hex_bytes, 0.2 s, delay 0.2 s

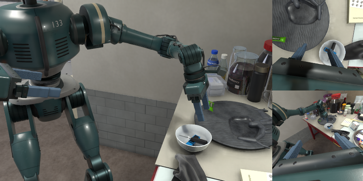R -218 283 553, 74 39 55, 61 -4 -79, 110. L 233 495 753, 29 95 -14, -43 0 -90, 72. Camera 1376, 0 48 88, 100 0 0

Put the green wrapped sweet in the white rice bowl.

8018008028018008000007DF6E27FE8248017D4379
